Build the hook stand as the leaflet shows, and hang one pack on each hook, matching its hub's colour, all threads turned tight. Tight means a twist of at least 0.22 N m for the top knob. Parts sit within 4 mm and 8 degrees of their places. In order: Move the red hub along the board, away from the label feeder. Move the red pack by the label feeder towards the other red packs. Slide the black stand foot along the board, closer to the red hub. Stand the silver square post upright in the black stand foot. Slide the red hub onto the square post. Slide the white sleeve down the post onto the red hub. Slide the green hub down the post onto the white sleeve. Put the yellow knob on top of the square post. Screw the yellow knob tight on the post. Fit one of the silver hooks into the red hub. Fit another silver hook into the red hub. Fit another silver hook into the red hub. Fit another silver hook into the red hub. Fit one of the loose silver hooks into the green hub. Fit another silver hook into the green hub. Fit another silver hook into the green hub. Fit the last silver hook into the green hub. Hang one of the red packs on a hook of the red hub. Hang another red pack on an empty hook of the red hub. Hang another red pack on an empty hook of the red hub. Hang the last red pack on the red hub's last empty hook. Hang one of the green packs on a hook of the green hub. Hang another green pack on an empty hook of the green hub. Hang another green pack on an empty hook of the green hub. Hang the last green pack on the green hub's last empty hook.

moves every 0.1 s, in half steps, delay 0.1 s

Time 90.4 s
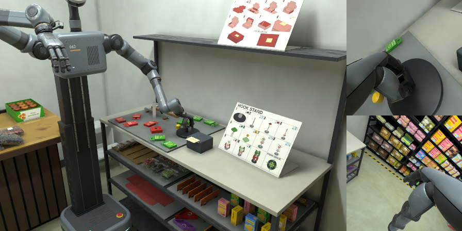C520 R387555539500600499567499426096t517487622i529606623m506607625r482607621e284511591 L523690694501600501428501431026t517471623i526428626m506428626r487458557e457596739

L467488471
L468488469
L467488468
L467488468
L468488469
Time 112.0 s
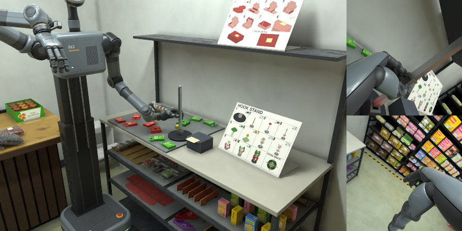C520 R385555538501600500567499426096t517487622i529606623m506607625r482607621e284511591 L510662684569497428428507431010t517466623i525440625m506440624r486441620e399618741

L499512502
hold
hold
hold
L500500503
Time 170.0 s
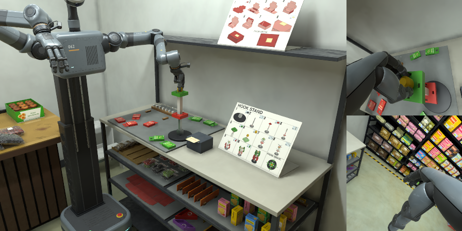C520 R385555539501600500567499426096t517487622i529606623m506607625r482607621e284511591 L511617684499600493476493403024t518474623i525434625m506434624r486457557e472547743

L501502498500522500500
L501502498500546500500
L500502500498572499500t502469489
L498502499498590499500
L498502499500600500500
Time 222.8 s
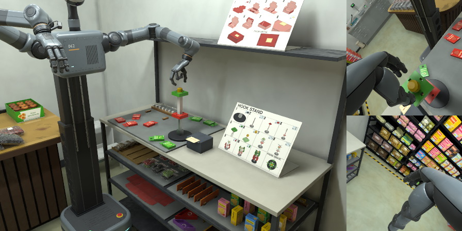C520 R386555539500600500567499426096t517487622i529606623m506607625r482607621e284510591 L510603684513599506590486541054t517488624i527418625m506418625r487460567e467536749

L467412471
L454414461
L447420453
L449426452
L451430456
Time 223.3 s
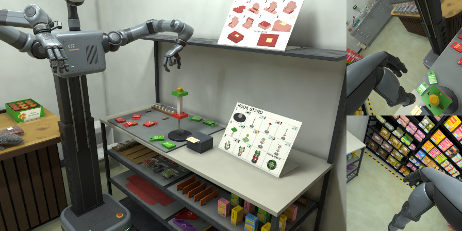C520 R385555539500600500567499426096t517487622i529606623m506607625r482607621e284510591 L498581673513599506590485541054t517488624i527418625m506418625r487460567e466531749

L462442464
L477460478
L488478489
L495492496
hold
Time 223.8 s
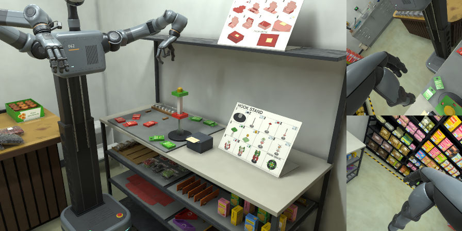C520 R386555538500600500567499426096t517487622i529606623m506607625r482607621e284510591 L492571667513599506590486541054t517488624i527418625m506418625r487460567e468531747

hold
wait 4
L502502501
hold
L500500500
hold
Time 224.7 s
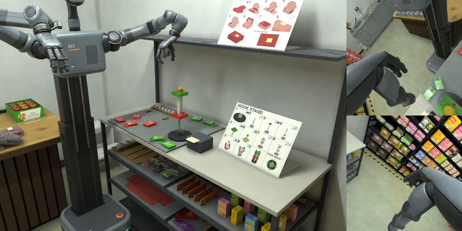C520 R386555539500600500567499426096t517487622i529606623m506607625r482607621e284510591 L492571667513599506590486541054t517488624i527418625m506418625r487460567e468531747

hold
Lt500503500i500496501m500505498
Lt500510501i501489502m500518489
Lt500518499i502481500m500531473
Lt500521498i502482498m500532461
Li501488497m500520463
hold
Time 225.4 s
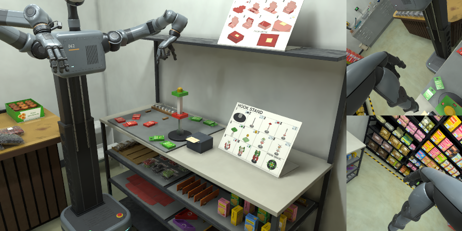C520 R386555539500600500567499426096t517487622i529606623m506607625r482607621e284510591 L492571667513599506590486541068t517510623i529397624m506455586r487460567e468531747

hold
Li500499500m500500496
Lm500500498
hold
hold
R500510500e500510500 L500510500e500508500
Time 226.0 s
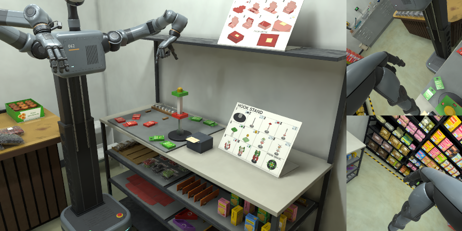C520 R386555539500600500567499426096t517487622i529606623m506607625r482607621e284510591 L492571667513599506590486541071t517513622i529395624m506456575r487460567e468531747

R500526500e500528500 L500526500e500524500
R500542500e498542499 L500542500e500538500
R500550500e498546499 L500550500e500542500
R500552500e498546499 L500552500e500544500
R500548500e500544500 L500546500e500544500
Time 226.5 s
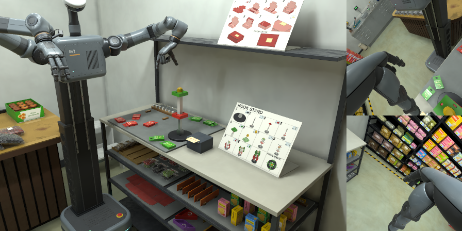C520 R386566539500600500567499426096t517487622i529606623m506607625r482607621e284520591 L492582667513599506590486541071t517513622i529395624m506456575r487460567e467541747

R500540500e500542500 L500540500e501544498
R500528500e502538501 L500528500e501540498
Re502522501 L500514500e501524498
hold
hold
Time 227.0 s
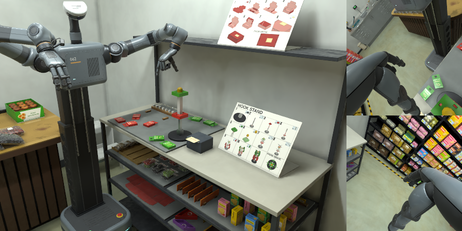C520 R386572538501600500567499426096t517487622i529606623m506607625r482607621e284527591 L492589667513599506590486541071t517513622i529395624m506456575r487460567e468549747

R499502502
hold
L500500500500496500500t500498501i499507502
L511504498500478503500t500492502i499513502
L525506493501458506500t500489501i498515501
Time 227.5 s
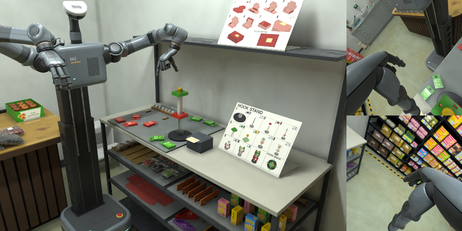C520 R386573539500600500567499426096t517487622i529606623m506607625r482607621e284527591 L493589667512599507587486547065t517510623i528401625m506456575r487460567e467548747

L542510487498442506500t500490501i499511500
R500500500 L558514479499432504500t500488500i499509499
L571518475500428503500t500488500i499510500
L577524473500428500500t500489500i499511500
L582534476501428498500t500489500i499512500
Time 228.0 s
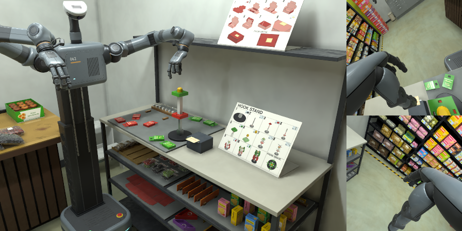C520 R386573539501600500567499426096t517487622i529606623m506607625r482607621e284528591 L509593662502599511544489589038t517492624i527419625m506456575r487460567e468550746

L585542483504428495500t500490500i500505500
L589550491506428495500t500491500i500505500
L590556497506428495500t500496500i499508499m500500499r500500499
L588564506508432493500t500503500i500502500m500500501r500500501
L585570516509436492500t500498500m500500501r500500501
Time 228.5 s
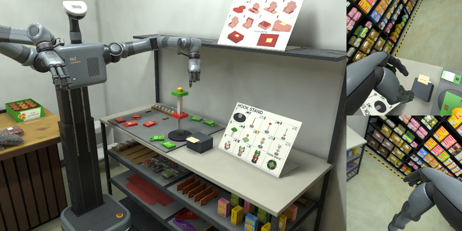C520 R386573539501600500567499426096t517487622i529606623m506607625r482607621e284528591 L532607661496599517480483596023t517482624i526430625m506456574r487460566e472557742

L581574525509440492500m500500501r500500501
L575576533509444492500
L568576543510448490500r500500499
L560576550509452492500
L555578556509456492500e502520494
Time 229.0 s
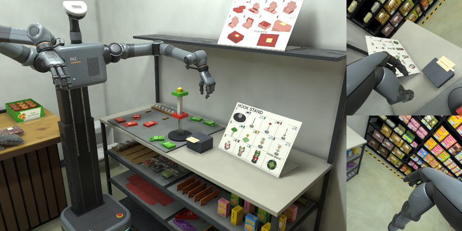C520 R386573538501600500567499426096t517487622i529606623m506607625r482607621e284528591 L551627670492597522435478572022t517480624i526428625m506456575r487460567e474566739

L551578563509460492500
L543576569506462492500
L537574575505464494500
L530572580505468494500
L525570583505472494500
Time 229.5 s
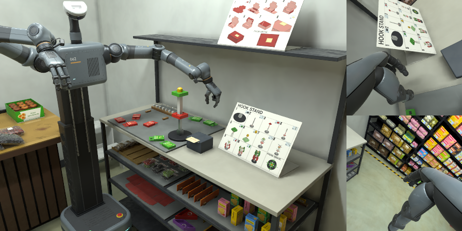C520 R386573538501600500567499426096t517487622i529606623m506607625r482607621e284528591 L562647689490596524413479544022t517480624i526428625m506456575r487460566e474572738

L519566589502474494500
L512564588500476493500
L504560592499480494500
L497556595499482494500
L492552598496484495500
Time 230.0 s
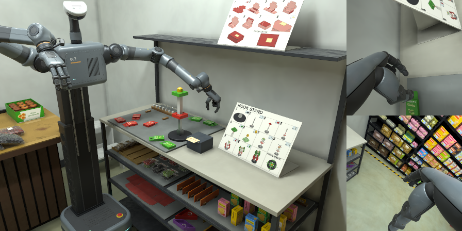C520 R386573538501600500567499426096t517487622i529606623m506607625r482607621e284528591 L565664714490597522404484525022t517480624i526428625m506456575r487460566e471577743

L484550598496488495500
L476546599495490496500
L467542598492494497500
L458536596492498497500
L451532593490500497500e481474533
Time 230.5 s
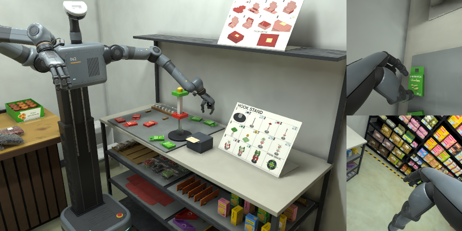C520 R386573539500600500567499426096t517487622i529606623m506607625r482607621e284528591 L557676740491598516402488518022t517480624i526428625m506456575r487460566e465575753

L445528591488502499500
L442522584488504499500
Re500500500 L449516562492504501500e493472510
Re500500500 L465508541494504501500e505474494
Re500500500 L470504530494504501500e507478490
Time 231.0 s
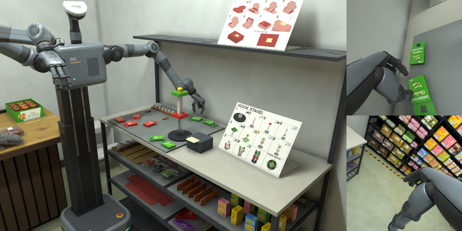C520 R385572539501600499567499426096t517487622i529606623m506607625r482607621e284528591 L544681759493599508403491523022t517480624i526428625m506456575r487460566e463567757

L469506529493504502500e500488497
L465506531493504502500e498492503
L445506547492508504500e490488510
L428504563486510505500
L411502569482512507500
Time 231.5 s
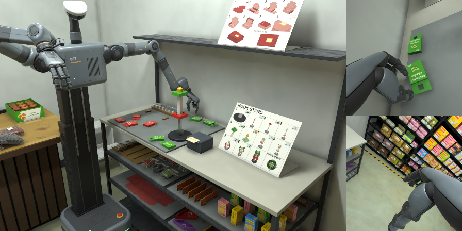C520 R386573538500600500567499426096t517487622i529606623m506607625r482607621e284528591 L531683770491600500405491529022t517480624i526427625m506456575r487460566e461564759

L408498566482512507500
L407494561481512508500
L407492558480512510500
L407490555480512513500
L406488552479512514500
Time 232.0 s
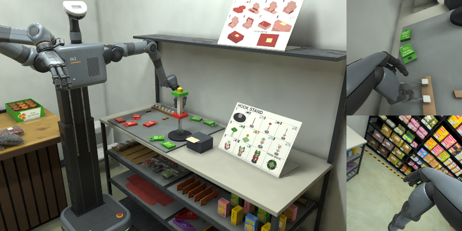C520 R386573538500600500567499426096t517487622i529606623m506607625r482607621e284528591 L506681786481597485410489542022t517480624i526427625m506456575r487460566e457565764

L408488554477510518500
L412492552474508521500
L435502541480504517500
L460512527488502513500
L482510514494502508500
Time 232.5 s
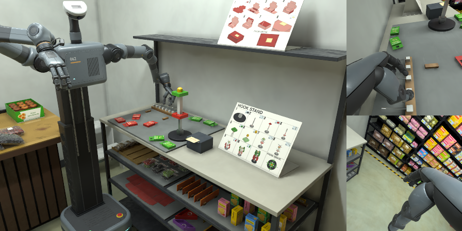C520 R385573539501600500567499426096t517487622i529606623m506607625r482607621e284528591 L486680797466589470414484549022t517480624i526427625m506456575r487460566e450578769

L495504504
L500500500500500500500
hold
L501502498t500497500i500503500
L504514498t500494500i500506500
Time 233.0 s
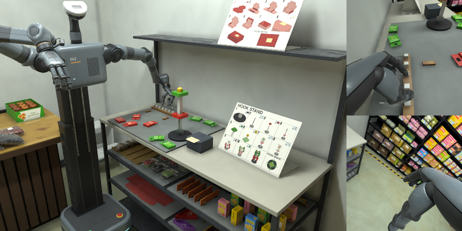C520 R386573538501600500567499426096t517487622i529606623m506607625r482607621e284528591 L485681798465588469415483550021t517479624i526428625m506456575r487460566e449580769

L505528496
L504536498500502500500t500495500i500506500
L503538500t500495500i500506500
L500534500i500506500
L500526500t500495500i500506500
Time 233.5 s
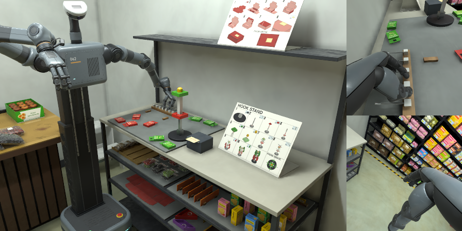C520 R386573539500600500567499426096t517487622i529606623m506607625r482607621e284528591 L486689797464588469415483551008t517471624i525437625m506456575r487460566e444593769

L500514500t500495500i500506500
Lt500495500i500506500
Lt500497500
Lt500494498i499506497m500500499
Lt501488496i499511495m500500497r500500497
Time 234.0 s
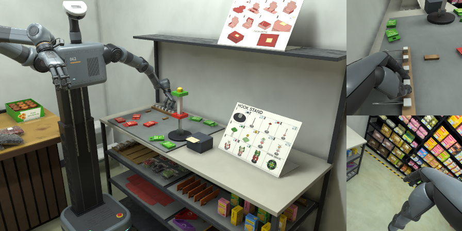C520 R386573538500600500567499426096t517487622i529606623m506607625r482607621e284528591 L486691797465588469415484551003t517468624i524442626m506456575r487460566e442597768

Lt502483494i499515493
Lt502486495i499513494m500500497r500500497
L500486500t502485495i499515494m500500497r500500497
L503468500m500500497r500500497
L510454493t503488496i499513495m500500497r500500497e544426498
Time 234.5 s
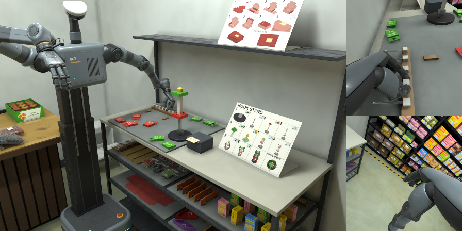C520 R386573539500600500567499426096t517487622i529606623m506607625r482607621e284528591 L486688797464588469415483550000t515466623i524443625m506456570r487460562e446590769

L517450480499504502500t504489497i499512496m500500497r500500497
L538452456500512503500t504491497i499510496m500500497
L557460430500522503500t504489497i499512495m500500497r500499497
L566470415502528501500t504487496i499514494m500500497
L567480410502530501500t504485495i499515494m500500497
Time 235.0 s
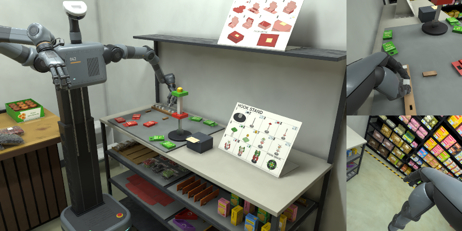C520 R386573539500600499567499426096t517487622i529606623m506607625r482607621e284528591 L497677784459588475424482562001t516467623i524443625m506456566r487459558e456574764

L566486407503530500500t503487496i499513495m500499498r500499499
L564488408504530498500t503488497i499511496m500499498r500498499
L560490405504528498500t504487496i499513494
L560492403505526496500t503492498i499509497
L558494401505526494500t503493498i499507497
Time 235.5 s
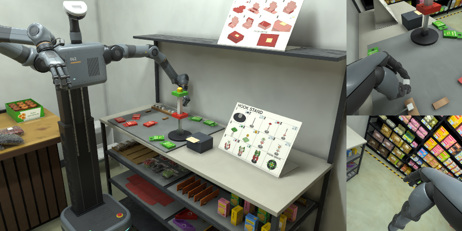C520 R386573539500600499567499426096t517487622i529606623m506607625r482607621e284528591 L514674759456589491442480579001t516467623i524443625m506455563r486457556e463572757

L556494402506526492500t503494499i499506498
L552494399506526492500m500500501r500500501
L551494398506526492500i499507498
L545494396504524491500
L540492395504524488500e528502456
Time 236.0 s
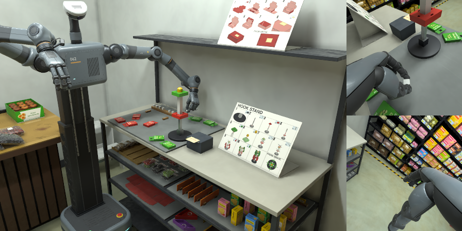C520 R386573539500600499567499426096t517487622i529606623m506607625r482607621e284528591 L529673732462592506462479590002t517467624i524442625m506455564r486457557e469575748

L536488395504526488500
L530486393503528490500
L523482392500530493500
L516476392499532494500
L504470394498536496500
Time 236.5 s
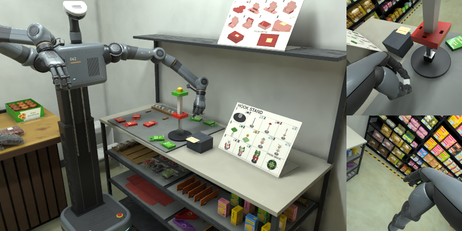C520 R386573538500600499567499426096t517487622i529606623m506607625r482607621e284528591 L537669703473595516485479597002t517468624i524442625m506455564r486457557e475576734

L496464395497538500500
L482456400497542508500
L473448405498546513500
L462444414500550520500t501492498i499508497
L452442427502550524500t501491497i499509496
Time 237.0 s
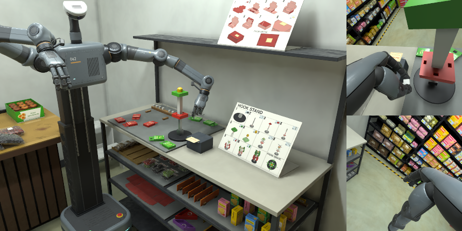C520 R386573539500600499567499426096t517487622i529606623m506607625r482607621e284528591 L532657677474593525527482595002t517467624i524442625m506455564r486457557e479577716

L452452454503538522500t502489497i499511496
L459466482505522516500t503488496i499512495
L473484500503510510500t503486496i499514495r500500499
L489494504t502491498i499509497m500500499
Lt502494499i499507498
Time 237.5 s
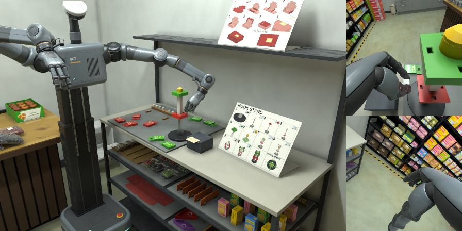C520 R385573539500600500567499426096t517487622i529606623m506607625r482607621e284528591 L523649672468589534548484587002t517467623i524443625m506455564r486457556e480575710

Lt502494498
Lm500500501r500500501
hold
hold
L500500500
